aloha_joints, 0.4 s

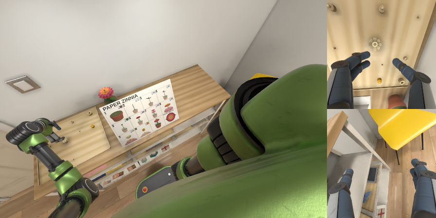R joints 97 -18 93 78 -70 33, 201 -598 800, 37 -68 -63, -92 -20 -33, 126, tips 0 -75 146, 12 74 147, -12 74 147. L joints 19 17 98 14 -72 161, 620 376 960, 10 1 -100, 99 -2 10, 50, tips 0 34 146, 12 -33 147, -12 -33 147. Torso joints 668. Base. Camera 93 -33 1660, 46 -26 -85, -48 -88 0
[0.331, 0.298, 1.716, 0.250, -1.254, 2.803, 0.40, 0.000, 0.034, 0.146, 0.012, -0.033, 0.147, -0.012, -0.033, 0.147, 1.688, -0.315, 1.629, 1.364, -1.217, 0.576, 1.00, 0.000, -0.075, 0.146, 0.012, 0.074, 0.147, -0.012, 0.074, 0.147, 0.668, 0.000, 0.000, 0.000]

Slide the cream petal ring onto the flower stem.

[0.364, 0.327, 1.579, 0.227, -1.246, 2.803, 0.39, 0.000, 0.034, 0.146, 0.012, -0.033, 0.147, -0.012, -0.033, 0.147, 1.689, -0.315, 1.629, 1.364, -1.217, 0.576, 1.00, 0.000, -0.075, 0.146, 0.012, 0.074, 0.147, -0.012, 0.074, 0.147, 0.668, 0.000, 0.000, 0.000]
